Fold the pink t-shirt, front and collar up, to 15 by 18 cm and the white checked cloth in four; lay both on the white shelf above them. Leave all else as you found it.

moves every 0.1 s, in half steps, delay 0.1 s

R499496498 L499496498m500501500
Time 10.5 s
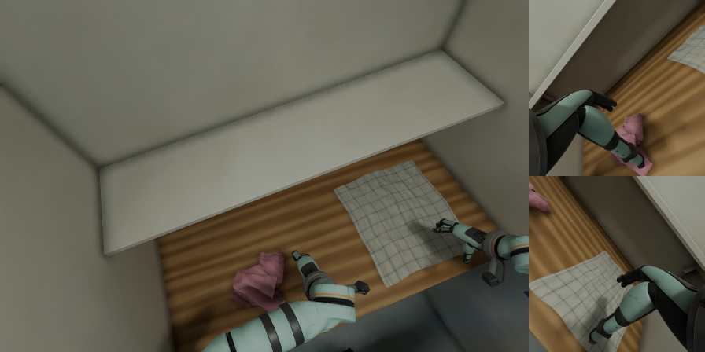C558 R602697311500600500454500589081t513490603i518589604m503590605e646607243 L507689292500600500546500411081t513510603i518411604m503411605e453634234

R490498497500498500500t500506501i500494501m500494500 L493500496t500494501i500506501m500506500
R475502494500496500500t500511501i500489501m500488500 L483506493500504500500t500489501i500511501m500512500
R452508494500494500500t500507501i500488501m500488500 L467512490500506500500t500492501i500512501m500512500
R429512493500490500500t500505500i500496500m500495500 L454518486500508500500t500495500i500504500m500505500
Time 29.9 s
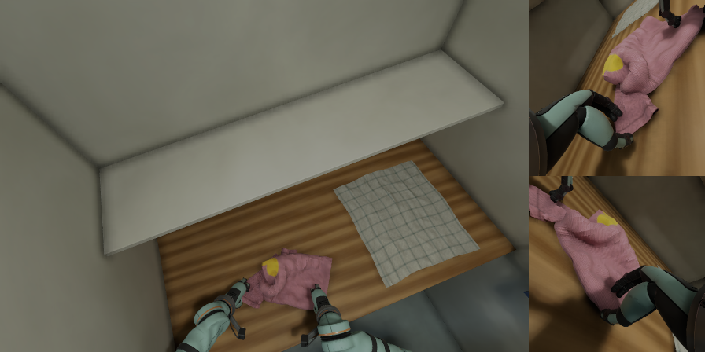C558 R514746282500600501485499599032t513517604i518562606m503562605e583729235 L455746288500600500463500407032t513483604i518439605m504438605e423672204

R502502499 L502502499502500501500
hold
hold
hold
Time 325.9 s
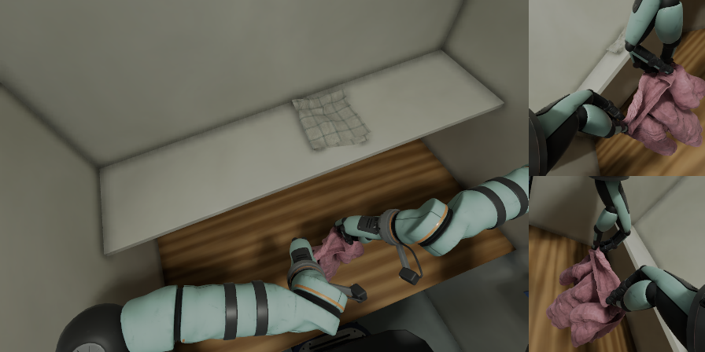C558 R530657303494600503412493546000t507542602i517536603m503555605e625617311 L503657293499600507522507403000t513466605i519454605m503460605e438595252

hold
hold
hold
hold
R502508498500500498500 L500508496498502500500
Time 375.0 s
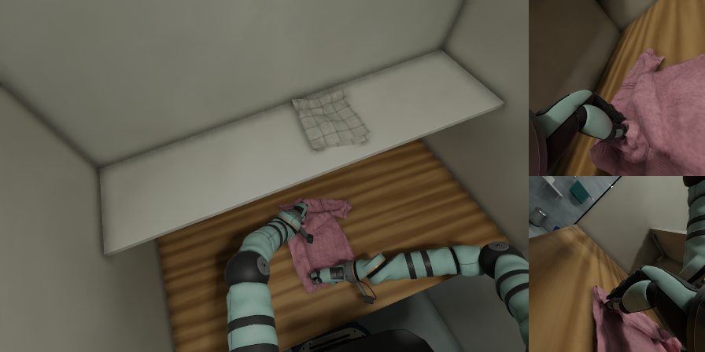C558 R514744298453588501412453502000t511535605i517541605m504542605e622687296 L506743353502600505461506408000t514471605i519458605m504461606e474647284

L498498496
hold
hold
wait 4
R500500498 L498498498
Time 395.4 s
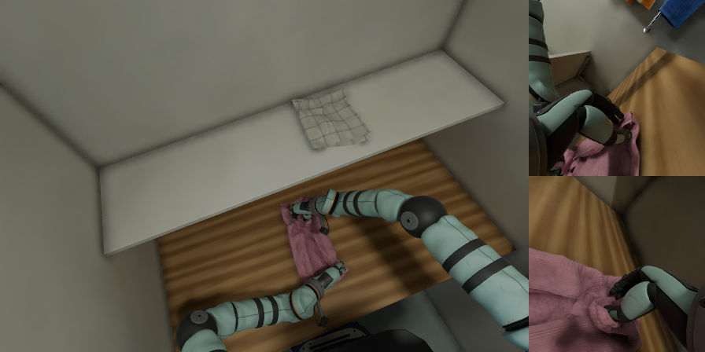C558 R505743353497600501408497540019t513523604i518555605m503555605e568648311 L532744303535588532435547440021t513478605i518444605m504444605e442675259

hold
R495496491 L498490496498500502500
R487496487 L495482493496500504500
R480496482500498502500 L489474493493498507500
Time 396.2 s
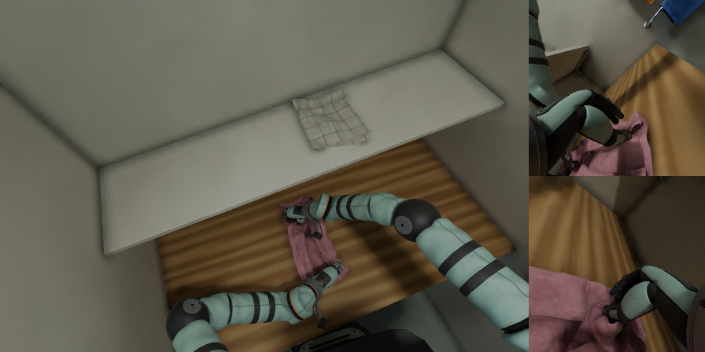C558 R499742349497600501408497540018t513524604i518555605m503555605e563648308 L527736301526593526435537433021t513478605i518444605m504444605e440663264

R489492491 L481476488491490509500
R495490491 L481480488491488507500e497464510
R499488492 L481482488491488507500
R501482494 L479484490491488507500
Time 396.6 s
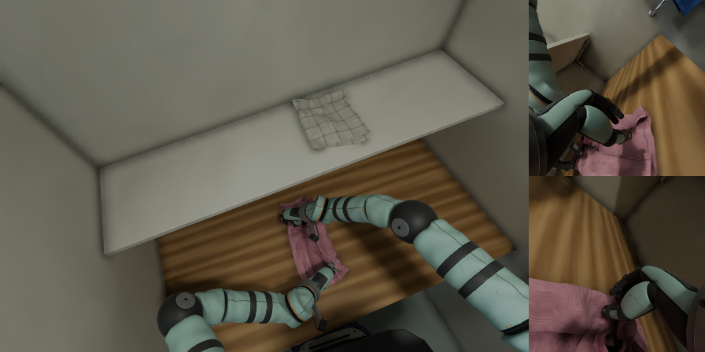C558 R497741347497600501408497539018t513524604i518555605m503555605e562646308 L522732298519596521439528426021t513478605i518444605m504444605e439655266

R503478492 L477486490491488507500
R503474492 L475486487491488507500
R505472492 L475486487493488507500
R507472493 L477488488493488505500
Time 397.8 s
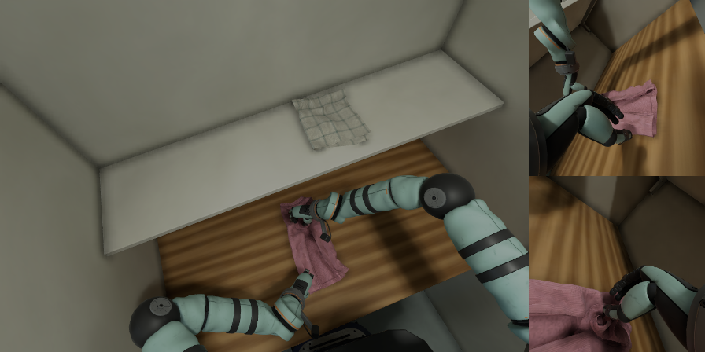C558 R507727343497600502409496541018t513524604i518555605m503555605e577630315 L504726291504600509461510408021t513478605i518444605m504444605e431644261

R545480491 L479494490496490504500
R535484492500502500500 L485494492498492502500
R523490494 L488496495498494500500
R513494495
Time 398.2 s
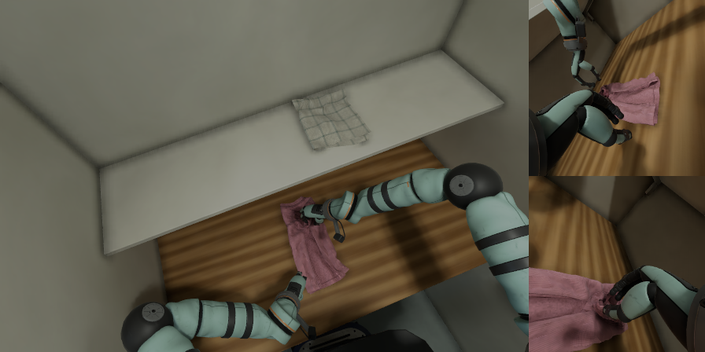C558 R514724341497600502410496543018t513524604i518555605m503555605e585627317 L500726289503600507467507406021t513478605i518444605m504444605e429643259

hold
hold
R505498509t500503500i500497500m500498500
R510500521500498500500t500505500i500495500m500495500
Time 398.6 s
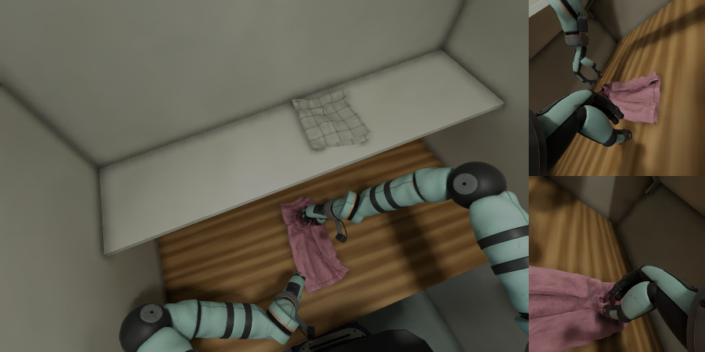C558 R515724342497600501410497543017t513525604i518554605m503555605e586627317 L500726289503600506467507406021t513478605i518444605m504444605e429643259

R517504534
R520508542500498500500t500503499i500497499m500499500
R518512542t501510497i500493498m501497499
R514516538500498500500t500502500i500498500m500499500
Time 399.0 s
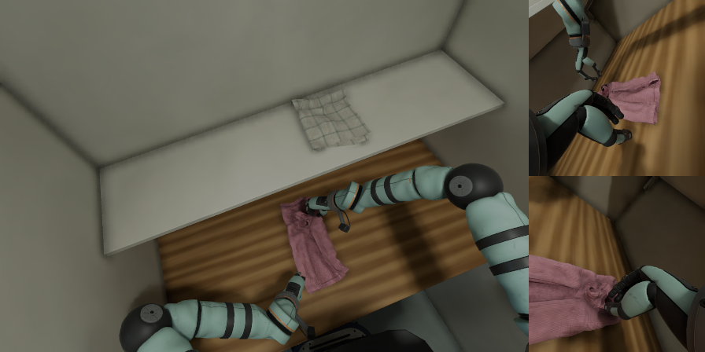C558 R519726351497600501409497541006t513531604i518548605m503551605e584629317 L500726289503600506467507406021t513478605i518444605m504444605e429643259

R509518529t500505498i500496499m500497499
R504522523502498500500t499495502i500503501m500500501
R500530518
R499536514
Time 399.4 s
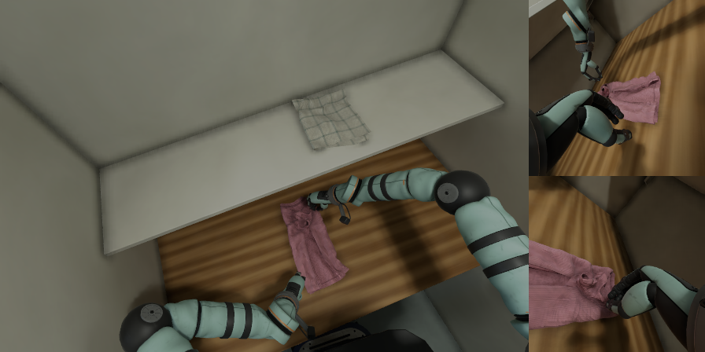C558 R519733358497600501408497540007t512530605i518549605m504549606e581636316 L500726289503600506467507406021t513478605i518444605m504444605e429643259

R497540510t500498500
R493540505
R484530496500500500500
R473520487
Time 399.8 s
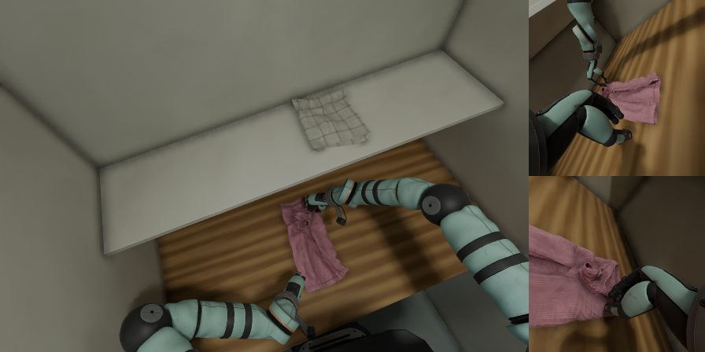C558 R517741359497600501408497540008t512529604i518549605m504550606e577646314 L500726289503600506467507406021t513478605i518444605m504444605e429643259

R464510480
R460504478
R460498478
R460496478
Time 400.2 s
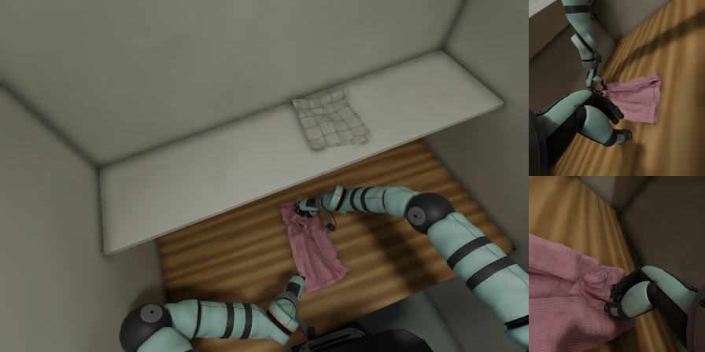C558 R508743354497600501408497540008t512529604i518549605m504550606e570648311 L500726289503600506467507406021t513478605i518444605m504444605e429643259

R458496476
R460494476
R470490479
R482484482
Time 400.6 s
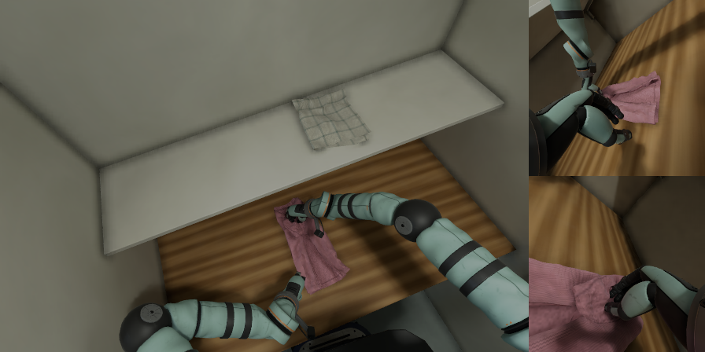C558 R500742350497600501408497540008t512529604i518549605m504550606e563648308 L499726289503600506467507406021t513478605i518444605m504444605e429643259

R494468481
R504454480
R512456479500502500500 L502498498500500502500
R516464480500506500500
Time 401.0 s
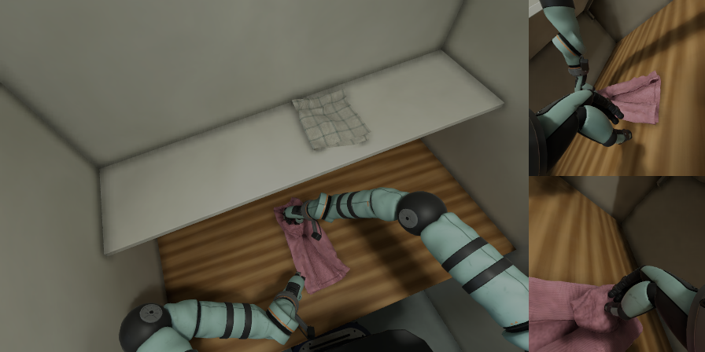C558 R499734346497600501409497541008t512529604i518549605m504550606e566639311 L499726289502600506467507406021t513478605i518444605m504444605e429643259

R522470480500508500500
R530474481498508500500
R536476480498508502500
R542478480500508502500
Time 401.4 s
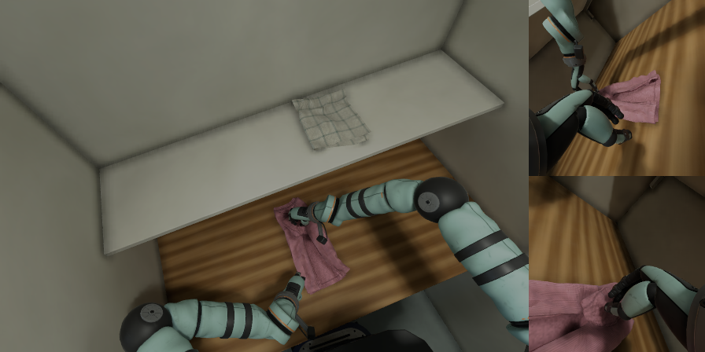C558 R505729342497600501411496546008t512529604i518549605m504550606e575632314 L499726289502600506467507406021t513478605i518444605m504444605e429643259

R546482481500508500500
R548486483500508500500
R538492486498506500500
R525496491498504500500
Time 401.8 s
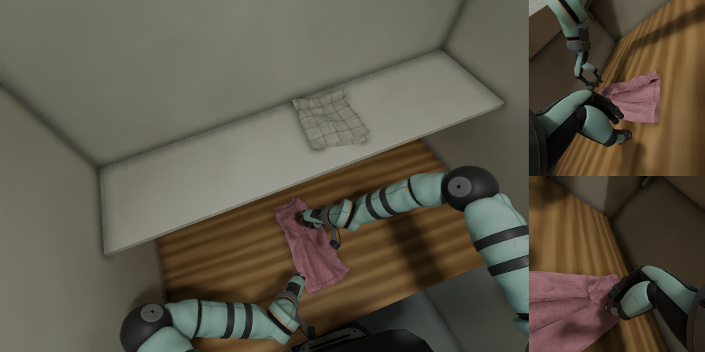C558 R514726338497600502414496551008t512529604i518549605m504550606e586630317 L500726289502600506467507406021t513478605i518444605m504444605e429643259

R513496495
hold
hold
hold
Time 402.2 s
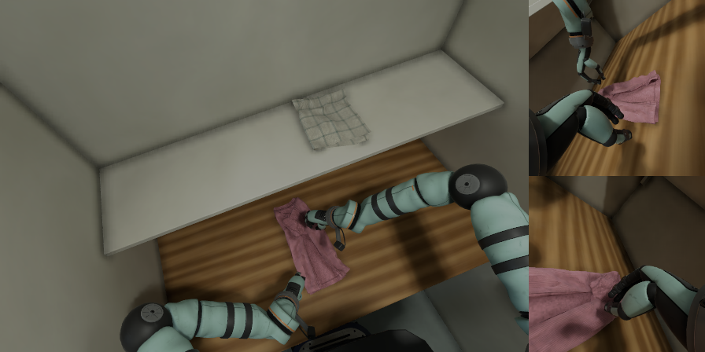C558 R516726338497600501415496552008t512529604i518549605m504550606e588630317 L499726289502600506467507406021t513478605i518444605m504444605e429643259

hold
R513496493500502500500t500495500i500506500m500506500 L502496498
R527494489500504500500t500492500i500508500m500508500
R542492480500506500500i500507500
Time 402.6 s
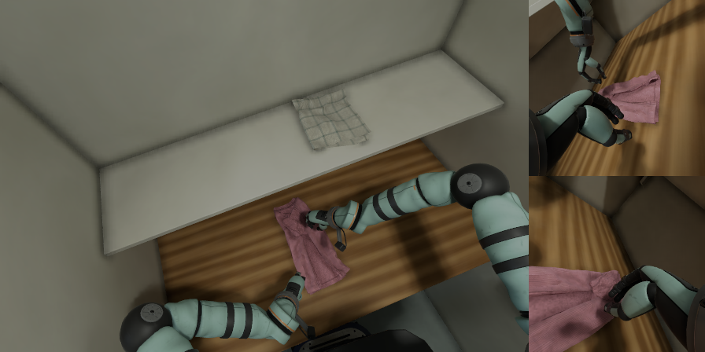C558 R518726337497600501416497553017t512525604i518554605m504554606e591630318 L499726289502600506467507406021t513478605i518444605m504444605e429643259

R555492474502508500500e546496503
R557494470500510500500e548498501
R556496466500510498500
R554496463500510498500
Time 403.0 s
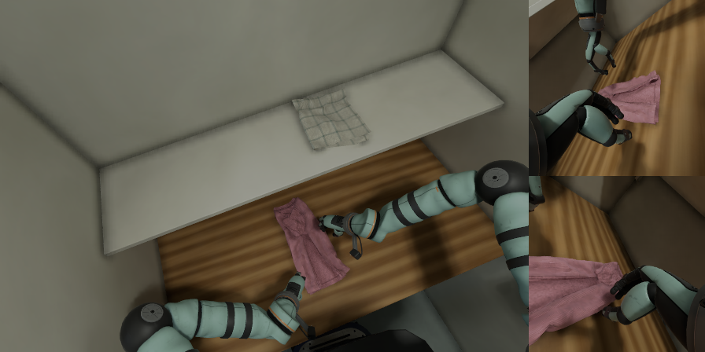C558 R532725330497600503420496560024t512521604i518557605m504557606e603629318 L500726289502600506467507406021t513478605i518444605m504444605e429643259

R550498463500510500500
R546498461500508500500
R547500459500508500500
R545502456498510500500e535510494
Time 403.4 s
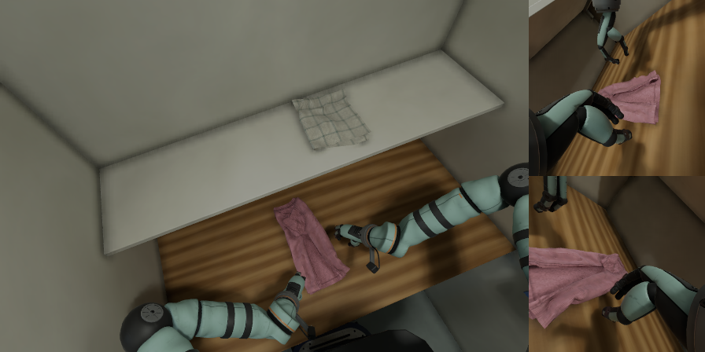C558 R541725322497600503424496565024t512521604i518557605m504557606e614632317 L500726289502600506467506406021t513478605i518444605m504444605e429643259

R543504454498510500500
R541506452500508498500
R535506455500506498500
R526506464500506500500
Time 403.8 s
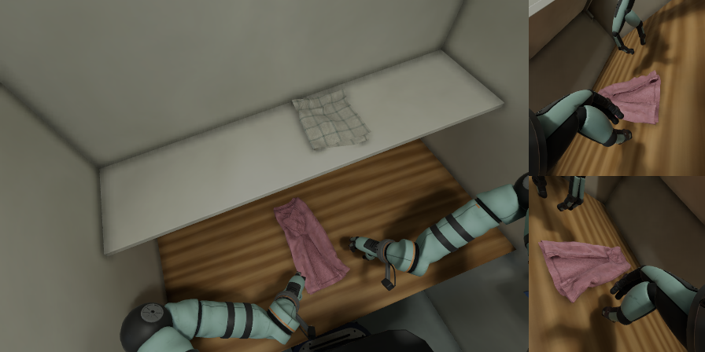C558 R550727313498600503428496570024t512521604i518557605m504557606e622636315 L500726289502600506467507406021t513478605i518444605m504444605e429643259

R516502478
R507500489
hold
hold
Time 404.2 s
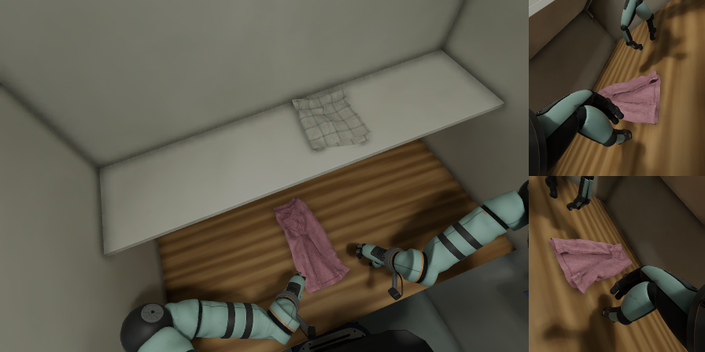C558 R552727310498600503430496571024t512521604i518557605m504557606e624638314 L500726289502600506467506406021t513478605i518444605m504444605e429643259

hold
hold
R493496505500502502500t500498500i500503500m500503499e492494503 L499496508500496498500t500502500i500498501m500498500
R484494516498504502500t500492500i500508500m500508499 L496496522498492496500t500507500i500492501m500492500
R475492530496506504500t500487500i500513500m500513500 L492496537499486494500t500513499i500487500m500487500e505492507
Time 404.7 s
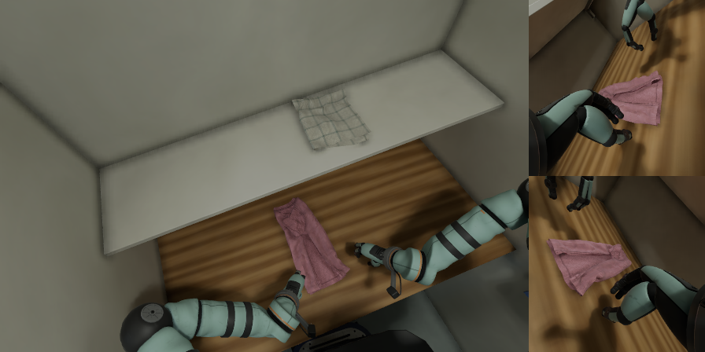C558 R550727312497600502431497572034t512517604i518563605m504563605e622637315 L499726293504600505471506404030t513482605i518439606m504439605e429642259

R466490539495506506500t501483500i500516500m500516500 L491496551499480492500t500516500i500484500m500484500e505494509
R461490544495506506500t501482500i500517500m500518500 L490496557497478490500t500518500i500483500m500483500e509494511
R463492544495508506500t500484500i500512500m500515500 L490496555497478490500t500518500i500485500m500483500
R463494542495508506500i500509500 L490496555499478490500i500489499
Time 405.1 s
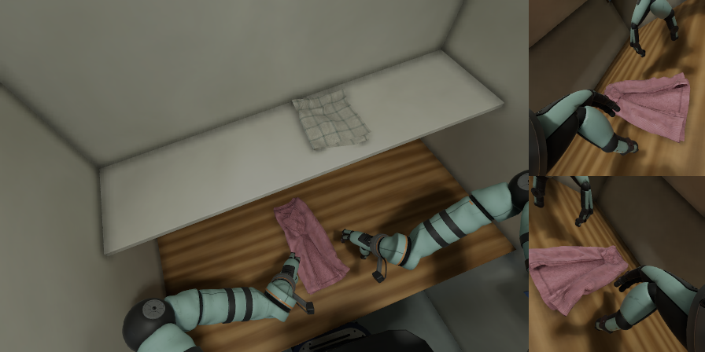C558 R542726321493600498435497576071t513498605i518581606m503581605e616635316 L497726304510599504486506401067t513501605i518421606m503421606e431641261

R463494542495508506500 L492496555499480492500i500494499
R461496542495508506500e465498506 L492496554499480492500
R463498544497506506500m500501500e461498506 L494498556499480492500
R463498546497506506500 L494500558499482494500
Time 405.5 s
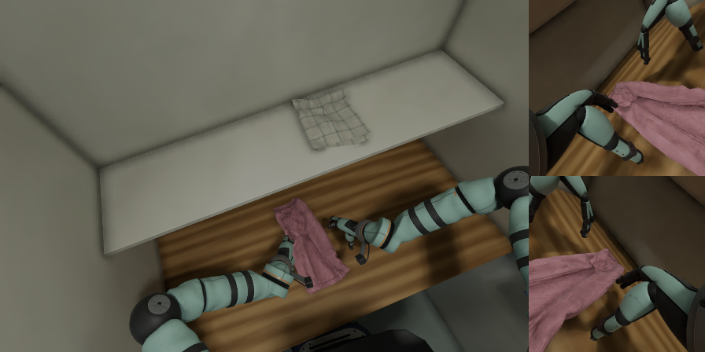C558 R534726331489599495439497579080t512493604i518585606m503585605e609634318 L496726317516599505502504400079t513507604i518415605m503415606e434642264

R461500546495506506500 L496500558501482494500e526504523
R461502544495506506500 L496502558501482494500e528504523
R463504544498506504500 L496504556499482494500
R465506543498506504500 L494506554501482494500
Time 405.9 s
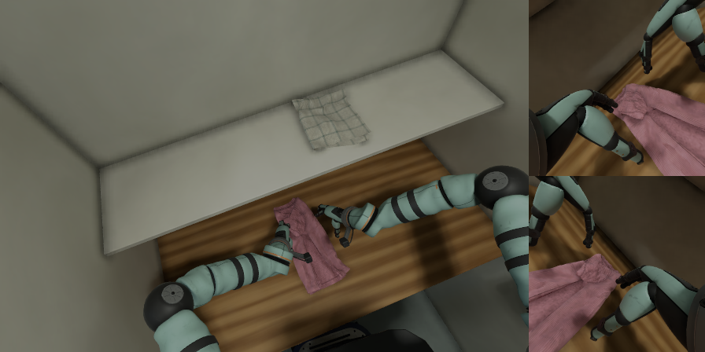C558 R525727342485599492443498582080t512493604i518585606m503586605e600635318 L495727331520598506516503401080t513507604i518415605m503415606e439643269

R466508541497506506500 L495508552501482494500
R468512539497506506500 L495510550501484494500
R470516537498506504500 L495516546501486494500
R474526534500506502500 L494526540502486496500e531528515
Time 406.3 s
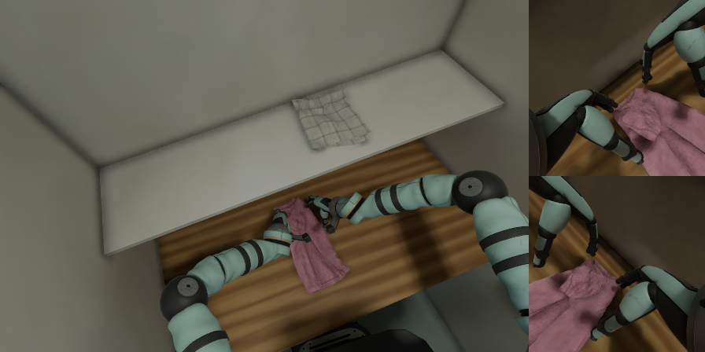C558 R517730351482598489447499585080t512493604i518585606m503586605e590639318 L493730342524597508528501404080t513507604i518415605m503415606e445647272

R477532528502506502500 L492532535502488496500e531532513
R484526520 L496528524502492498500e525530509
R491516511500502502500 L499516512502496498500
R498506504 L500506504502498500500
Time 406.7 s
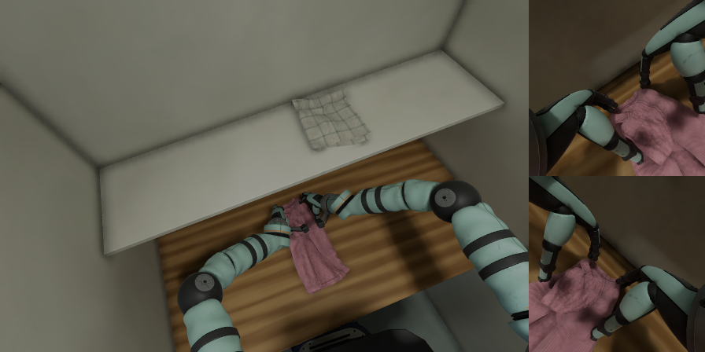C558 R513737357480597489449499586080t512493604i518585606m503586605e583645316 L492737349526596511535501406080t513507604i518415605m503415606e450653274

hold
hold
R502504496 L502502496
R501512494502500498500 L501510494500498500500
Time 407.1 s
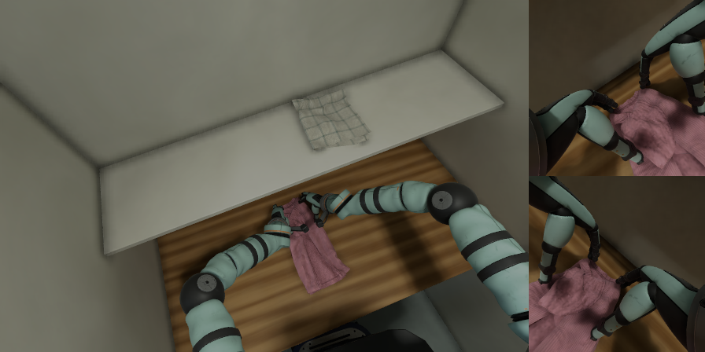C558 R513738357480597490449498586080t512493604i518585606m503586605e583646316 L492738349525596511535502406080t513507604i518415605m503415606e451654274

R501518492 L501518494500498502500
R501524494502500498500 L501524494500498502500
R500526496 L501526494500498502500
R500524496 L502522496
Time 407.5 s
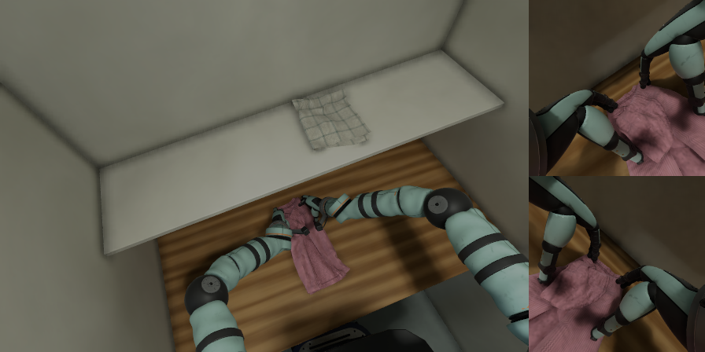C558 R513743356481598491449498586080t512493604i518585606m503586605e582651315 L492743348524596511537502407080t513507604i518415605m503415606e452658274

R500518496 L502516496
R502510496 L500508498
L500502498
hold
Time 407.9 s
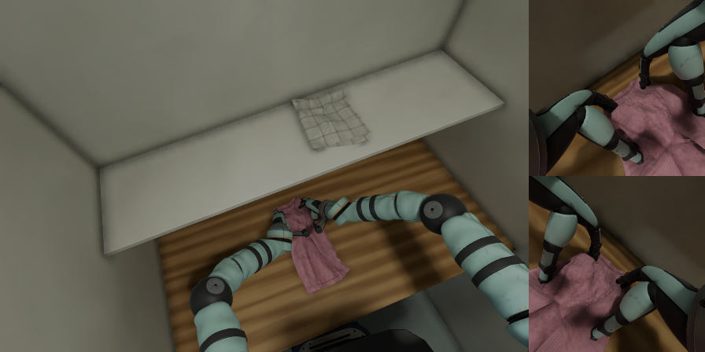C558 R513746356481598491449498586080t512493604i518585606m503586605e581654314 L492746348524597511537502407080t513507604i518415605m504415606e453661274

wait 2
R502500498t501500500 L500498498
R504500498 L498498498
R508500499 L494498495m500499499
R510502501 L492500495
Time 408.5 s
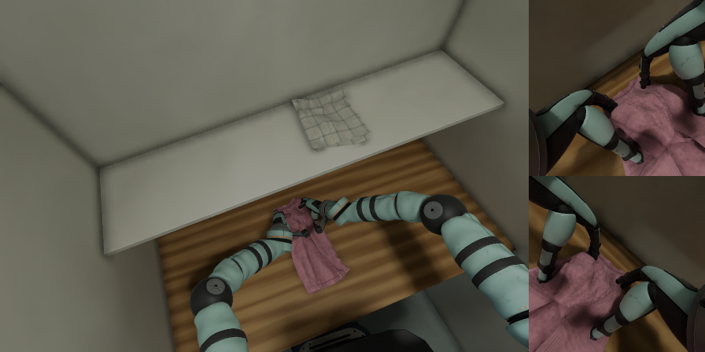C558 R513746356481598491449498586080t513493604i518585606m504586605e582655314 L492746348524596511537502407080t513507604i518415605m504415605e453661273

R512502501 L490500495
R514500501t499500500m499499500 L488500495m499500500
R514502503 L490500495
R514502503t498500500 L492500495
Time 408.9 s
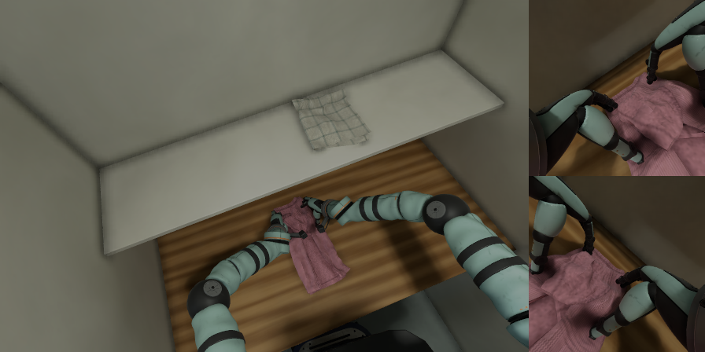C558 R515747357481598491449498586080t514493604i518585606m505586605e584655314 L490746347524596511537502407080t513507604i518415605m504414605e451661272

R512502501m498499501 L492500495t499500500m499500501
R510502501498500498500 L494500497
Rt497501500 L496500498m499501501
Rm497498501
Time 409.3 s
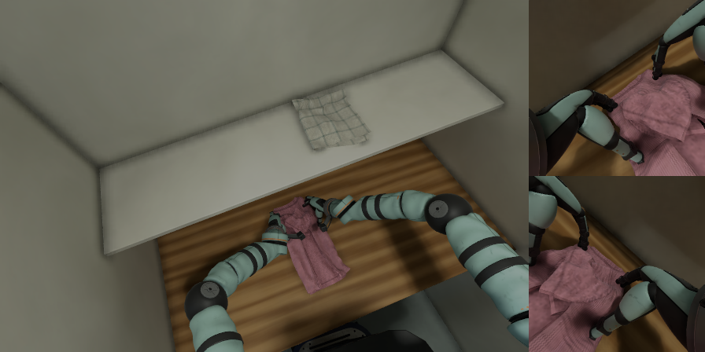C558 R517747358481598491449498586081t514493604i518585606m505587605e584654314 L488746346524596512536502407080t513507604i518415605m504414605e450661272

Lt498500500
Rm497497500 L498500500498498502500
hold
Lm498501500
